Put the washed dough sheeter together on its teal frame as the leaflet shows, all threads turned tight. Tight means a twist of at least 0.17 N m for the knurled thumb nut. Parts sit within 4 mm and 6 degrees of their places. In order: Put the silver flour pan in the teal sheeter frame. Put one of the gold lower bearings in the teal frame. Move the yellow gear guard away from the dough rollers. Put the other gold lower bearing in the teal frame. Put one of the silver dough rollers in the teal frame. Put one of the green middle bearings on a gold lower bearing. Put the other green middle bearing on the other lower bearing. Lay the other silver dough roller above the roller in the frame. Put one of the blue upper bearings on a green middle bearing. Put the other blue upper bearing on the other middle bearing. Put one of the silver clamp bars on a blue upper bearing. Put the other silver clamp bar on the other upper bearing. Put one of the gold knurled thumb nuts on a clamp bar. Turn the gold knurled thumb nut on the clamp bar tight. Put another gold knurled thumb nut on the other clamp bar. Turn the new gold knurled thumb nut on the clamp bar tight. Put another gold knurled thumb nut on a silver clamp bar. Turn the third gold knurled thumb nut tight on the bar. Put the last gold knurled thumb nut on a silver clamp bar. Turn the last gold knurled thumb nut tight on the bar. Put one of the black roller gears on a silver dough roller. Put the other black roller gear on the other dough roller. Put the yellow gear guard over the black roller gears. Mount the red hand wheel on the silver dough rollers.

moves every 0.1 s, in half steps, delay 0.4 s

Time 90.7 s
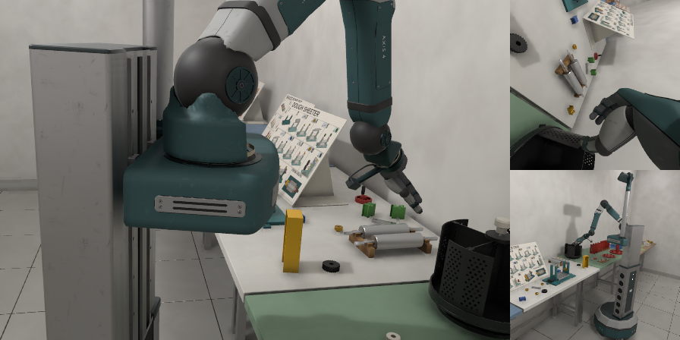C516 R595585504566575490514500599035t515522624i521571625m504572625e534461459

R576498570
R576504570
R572516567
R560544556
R543572542
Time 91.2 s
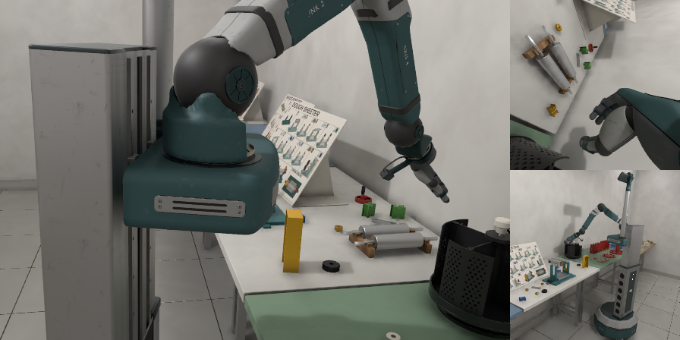C516 R617584523566574490514501599035t515522624i521571625m504572625e540472464

R523592525
R505600511
R498600502
R496592500
R496574500
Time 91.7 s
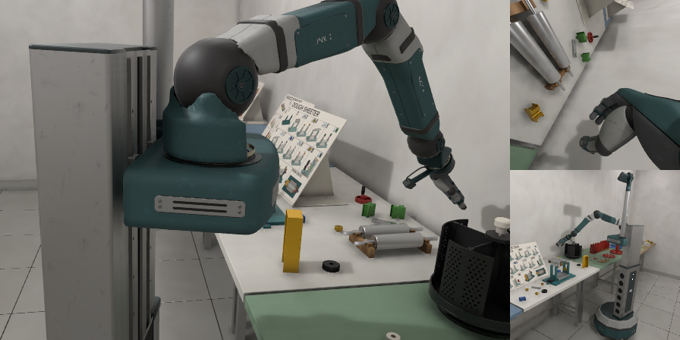C516 R632598535566574490514501599035t515522624i521571625m504572625e548495470

R496552502
R498526502
hold
R498502500
hold
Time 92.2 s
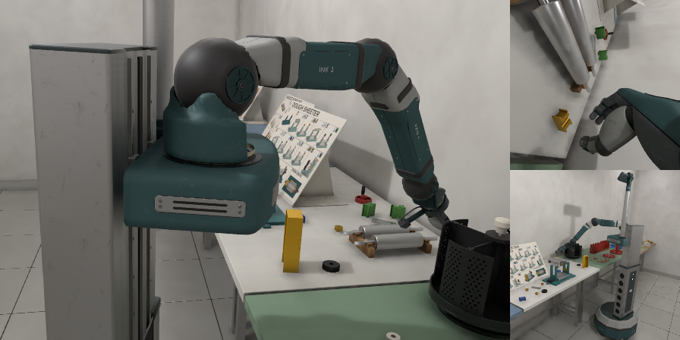C516 R632620536567574491514500599035t515522624i521571625m504572625e550513472

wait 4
R500498500
hold
hold
hold
R500518502
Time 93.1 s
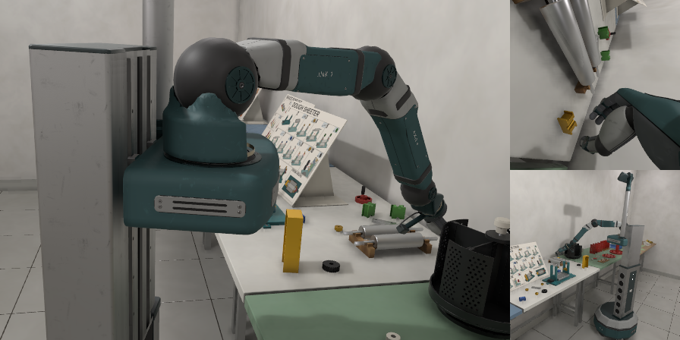C516 R632621536567574491513500599035t515522624i521571625m504572625e550515473

R500536502500500498500
R500542502
R500540500i500501500
R500532500t500505500i500498500m500499500
R500524500t500502500i500498500m500498500
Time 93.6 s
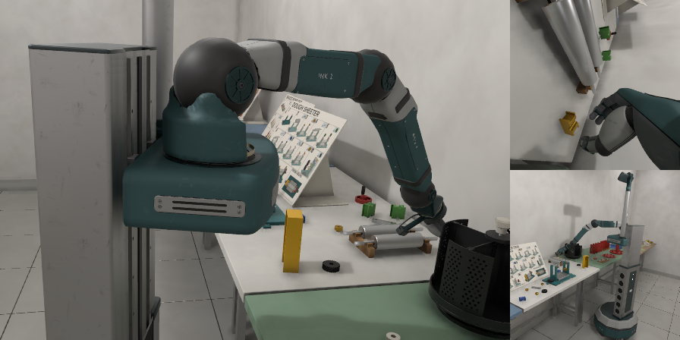C516 R632624536567574491513500599035t515522624i521571625m504572625e550519473

R500516500t500506499i500496500
R498508500500500500500t500499500i500501500m500501500
Ri500501500m500499500
Rt500502500i500496500m500496500
R500500500t500503500i500496500
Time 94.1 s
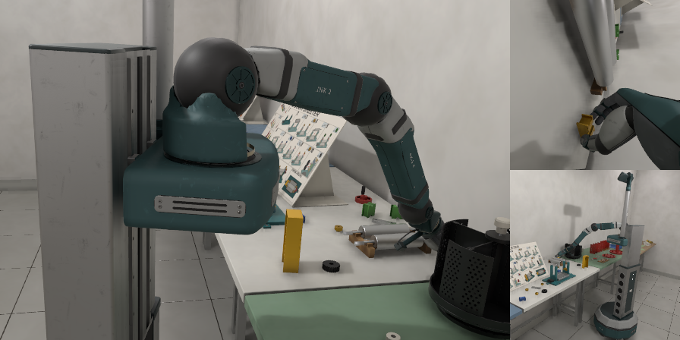C516 R632633536567574491513500599029t515525624i521569625m504570625e549527472

Ri500496500m500496500
Rt500503500i500496500m500496500
R500500500i500496500m500496500
Rt500498500i500496500m500496500
Rt500499500i500499500m500501500
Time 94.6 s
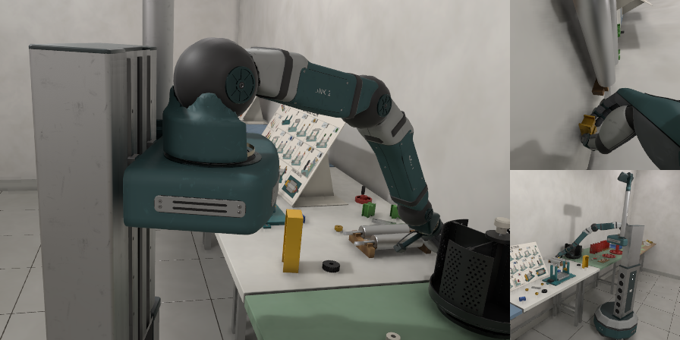C516 R632633536567574491513500599024t515527624i521566625m504567625e549528472

Rt500507499i500496499m500499500
Rt501516496i500493497m500497498
Rt502519495i500490497m501495498
Ri499490497
Ri499489496m500494498
hold
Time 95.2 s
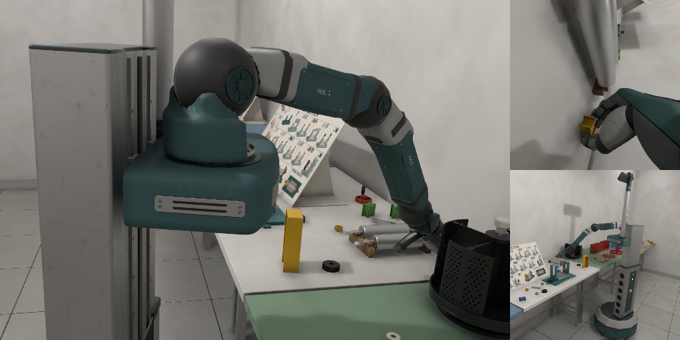C516 R632633536567574491513500599020t515528624i521563625m504564625e549528472

hold
R500476500
R494454497
R463452485500498500500
R427466471500496500500
R408474463500494500500
R402480458500494500500
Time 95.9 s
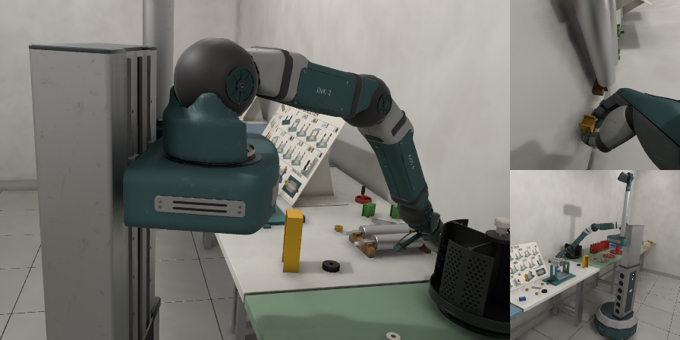C516 R632630536567574491513500599018t516530624i521562625m504563625e550522473

R403484452500494500500
R405484450500494500500
R405484450500494502500
R406484448498494502500
R408484445498494500500
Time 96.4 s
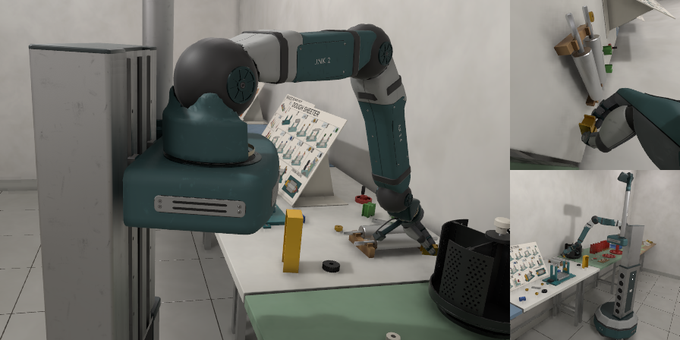C516 R610622528568573495508499600018t516529624i521562625m504563625e546500475

R408484443500494500500
R410484443500494500500
R415484439
R432484433
R456484428500504500500
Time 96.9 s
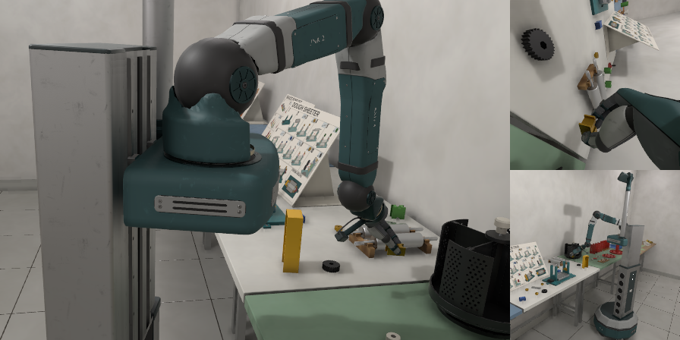C516 R584617514568573498503500600018t516529624i521562625m504563625e540488476

R499482421500514500500
R537482414500522500500t500517495i500489497m501495499
R550484405498526500500
R548482401498528500500
R542482400500528500500
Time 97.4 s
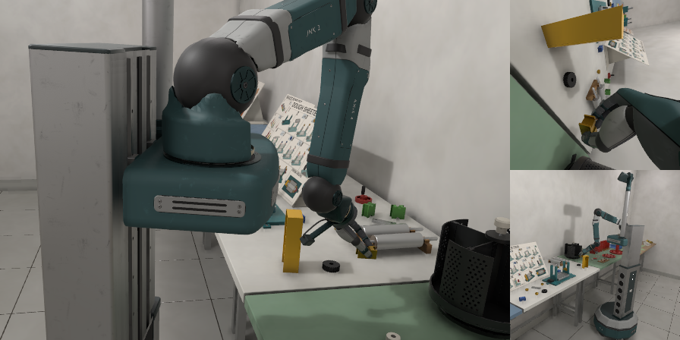C516 R566612496568573499503499600018t516529624i521562625m504563625e540483473

R537482398500528500500
R531480395500530500500
R525480392500530500500
R519480392498530500500
R517480391498530500500
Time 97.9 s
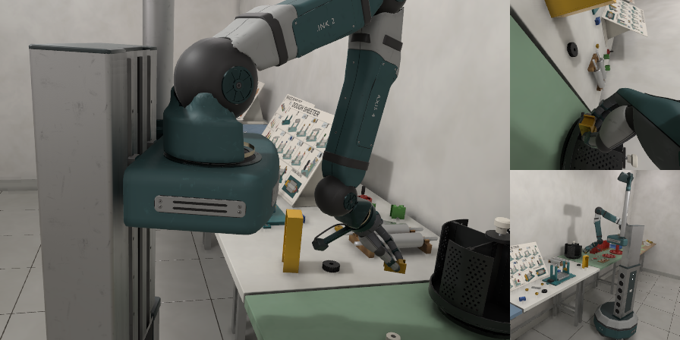C516 R577608471565574482527499596018t515530624i522562625m505563626e550478456

R515480391498530500500t502517494m500494497
R517480391498530500500
R517480389498532500500
R517480389500532500500
R515480391500532500500
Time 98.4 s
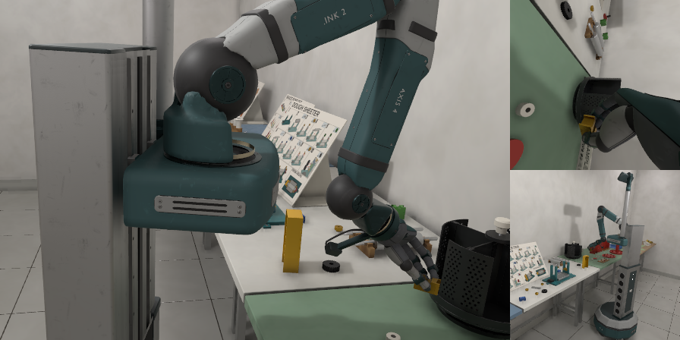C516 R583602442558574465552499585018t515530624i522562625m505563626e556473437

R515480391498530500500
R517480389498530500500
R517480389498530500500
R517480389498528500500
R515480389500528500500
